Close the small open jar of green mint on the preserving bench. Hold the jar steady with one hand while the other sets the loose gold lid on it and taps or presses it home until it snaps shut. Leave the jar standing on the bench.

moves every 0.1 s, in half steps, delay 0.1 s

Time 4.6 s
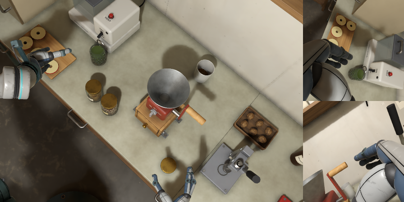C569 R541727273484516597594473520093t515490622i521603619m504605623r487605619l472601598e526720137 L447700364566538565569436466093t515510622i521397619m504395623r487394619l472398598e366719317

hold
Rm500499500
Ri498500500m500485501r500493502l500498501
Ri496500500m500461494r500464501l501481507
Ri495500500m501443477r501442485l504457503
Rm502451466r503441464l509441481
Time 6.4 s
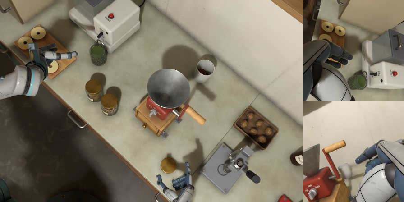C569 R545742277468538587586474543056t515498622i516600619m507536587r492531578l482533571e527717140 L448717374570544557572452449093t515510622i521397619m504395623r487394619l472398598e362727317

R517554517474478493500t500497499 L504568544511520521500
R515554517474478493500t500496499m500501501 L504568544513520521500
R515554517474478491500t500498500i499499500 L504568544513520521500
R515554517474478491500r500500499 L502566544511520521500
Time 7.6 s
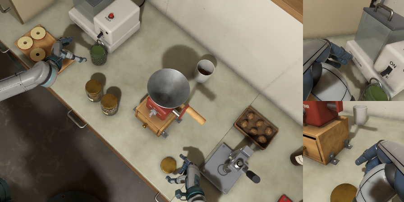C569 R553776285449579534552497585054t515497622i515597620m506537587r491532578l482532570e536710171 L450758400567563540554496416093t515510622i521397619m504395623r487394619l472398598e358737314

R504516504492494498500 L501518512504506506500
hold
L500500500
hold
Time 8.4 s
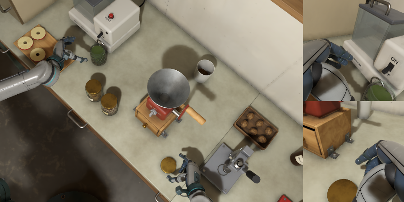C569 R553780286449581529549500587053t515500622i515598620m506537587r491532578l482532570e536711176 L452764402566564539551500414093t515507622i521399620m504398623r488398620l472400599e359736315

R489534511t501520500i501485503m500498496r500499496l501499498 L545564518t500497500m500503500r500503500l500502501
R489536509t500500499i500497501m500499500r500500499l500500501 L549566521t500498500l500502501
R492534508t500509499i500488501m500500499r500499499l501500500 L547562521i500497499
R494530504t499490500i499505499m500501502r500500501l500501502 L541550520t500491501i500501501m500503500
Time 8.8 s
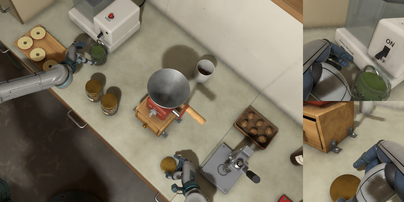C569 R551788288449581529549500587039t515509622i516590622m506535585r491531577l482532570e537714179 L461777406566564539551500414087t515503622i521400620m504402623r488402620l472403601e368733321

R496524502 L535540518t500499500i500501501m500501500
R498520502t500492500 L527530516
R498516502 L519522511i500503501m500499500e528506510
R498508500l501500500 L512512507t500502500
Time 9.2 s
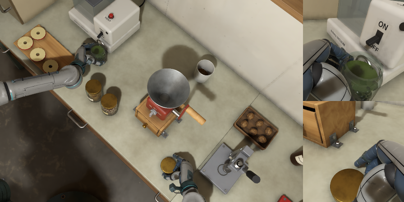C569 R550793289449581529549500587048t515502622i515593621m506536587r491531578l481532571e538717180 L468785410566564539551500414084t515501622i521401620m504403623r488402620l472403601e379731325

R498502500 L504504502
hold
hold
Rt500501499i500499500 Lm500501500r500501500l500499499
Rt500512500i500488502 Lt500489500m500512500r500511500l500507503
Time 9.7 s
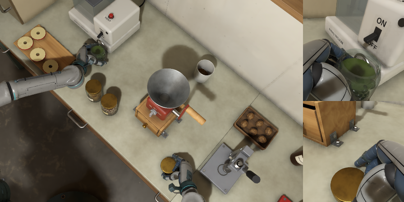C569 R550794289449581529549500587048t515502622i515593621m506536587r491531578l482532570e538718180 L469786410566564539551500414085t515502622i521403621m504403623r488402620l472403601e381732325

Ri500490502 L500500500r500511500l500505503
Rt500509500i500491501 Lt500490500m500512500r500511500
Rt500504500i501491501r500500499 Lt500492500m500499500r500511500l501507503
Rt501520498i502474499m500499496r500499496l501500497 Lt500494500i500505501m500502500r500499500l501504501
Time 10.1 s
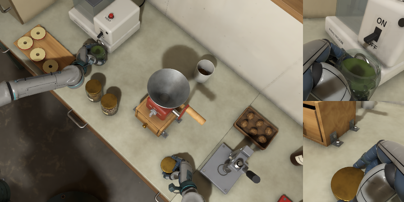C569 R550794289449581529549500587038t515509622i515586623m506536587r491531578l482532570e538718180 L469786410566564539551500414071t515494622i521403621m504412623r488413620l472408603e381732325

Rt502537491i504458493m500498496l502499496 Lt501477497i500514502m500508499
Rt503542489i504456491m500498496r500499496 Lt503462491i499521502m500514498r500500499l500499500
Rt503545486i505455489m500498496r500499496l502500496 Lt503460490i499518502m500516498r500505500
Rm500498496r500499496l501499496 Lt503457487i500521501m501521497r500506500l500504501
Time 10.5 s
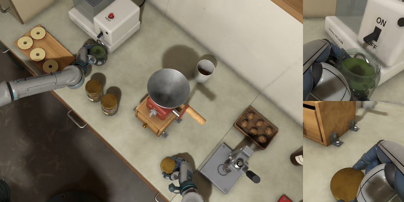C569 R550794289449581529549500587035t516509622i513582623m506534583r491530575l483531567e538718180 L469786410566564539551500414065t515490622i521410622m504412623r488413619l473412605e381732325

Rm500499496r500499496l501499496 Lr500506500
Rm500499496r500499496l501499496 Lt503455486m501519497
Rt502543486i506454489m500499496r500499496l501500497 L502500500500500500500i499519501
Rm500499496r500499496l501500497
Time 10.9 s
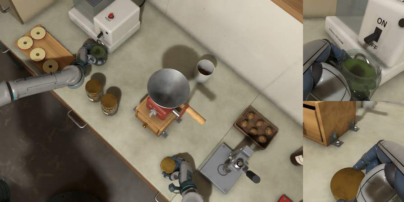C569 R550794289449581529549500587033t516509623i514583623m507533578r492529571l483530561e538718180 L469786410566564539551500414064t516492623i521411623m504414623r487416619l473416606e381732325

R502498500500498500500m500499496r500499496 L496490498
R502494500500496500500 L490474491
R500488502500494500500t505542486m500500497r500500497l500501499 L491452479500500500500t503454485i500517500m500517497r500504500
R500480500502490500500 L500434464500502500500
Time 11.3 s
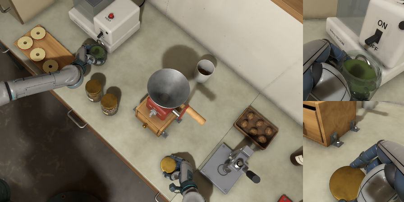C569 R550793289448581528548501588032t513510623i522583624m507531573r492528567l484530558e538718180 L468784410566564539551500414064t515493623i521412623m504414623r487417619l473416606e379731325

R500474500502488500500t510542487i498453488m500501498r500500497 L519430449
R500472500500488500500 L539434440500502500500
R498466502500486500500t510542486r500501498 L554438433
R498462502500486500500 L556440431500502500500
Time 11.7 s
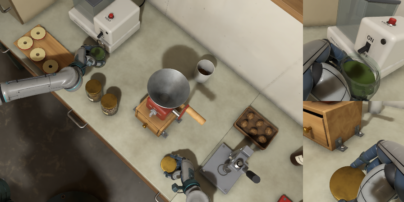C569 R550788289446581524541500591033t515510623i520583623m507532570r492528565l483531557e538717181 L472770400566564539550500414064t515492623i521413623m503414623r487415620l473416606e375729323

R494458502500484500500 L552444429
R492456504500482500500 L550448423500504500500
R492460504500482500500 L547456418e524480503
R492460504500482500500 L543462412500504500500
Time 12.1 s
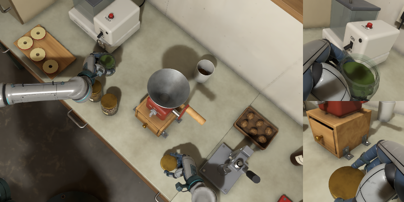C569 R548779289444581517530500596033t519510623i518583623m507532570r492529565l483531556e537716182 L483758384567564538549500413064t515492623i521413623m503414623r487415620l473416606e379723324

R490462503500484500500 L537474408
R490464503500484500500 L533480402500504500500
R490466503500486500500 L530488399500504500500i500515500r501505500
R490468503500486500500 L525492401500504500500
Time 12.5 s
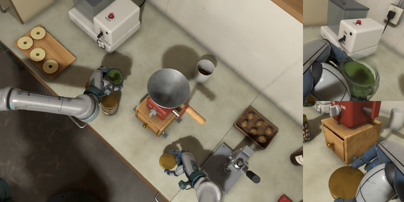C569 R546771290442581510517500599033t519510623i518583623m507532570r492529565l483531556e537714185 L491752364568564536547500412064t515492623i521413623m503414623r487415620l473416606e385718324

R490470503500488500500 L524494399498504500500
R490472503500488502500 L524496399498504500500e542476498
R490476503500490500500 L526502399500504502500
R492482504500490500500 L531510402500504502500
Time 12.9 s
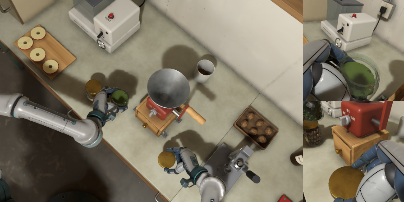C569 R544764291441581504508500600033t519510623i518583623m507532570r492529565l483531556e536713188 L497751342569564534545500411064t515492623i521413623m503414623r487415620l473416606e393712324

R494484504500492500500 L537520408500504500500
R494486504500494500500 L541534414500504500500
R494488502500494500500 L546548422498504500500
R494490502 L552558431
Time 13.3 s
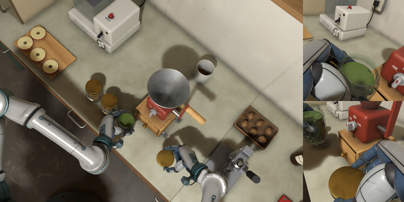C569 R542761291441581501501500600033t519510623i518583623m507532570r492529565l483531556e535712190 L504756322569564533542501409064t515492623i521413623m503414623r487415620l473416606e409706321

R496494502500496500500 L551564441500504500500
Rt502543486r500500498 L551566449e583530481
L544564456
L536562464498502500500
